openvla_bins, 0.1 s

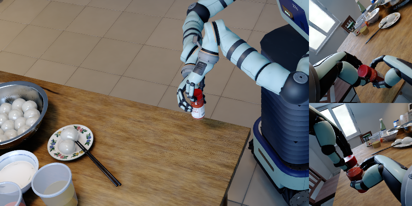R 136 4 1509, 49 78 -39, -87 42 -26, 36, tips 13 14 105, 18 62 105, 3 63 105. L 134 -30 1470, 12 71 70, 63 -60 50, 31, tips 12 -17 104, 18 -62 105, 3 -60 105. Camera 1188, -14 -70 -70

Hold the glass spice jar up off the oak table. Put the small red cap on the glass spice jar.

128 128 128 128 128 128 67 128 130 127 128 127 127 128 128 128 128 128 128 130 137 137 52 127 126 127 128 129 128 128 128 128
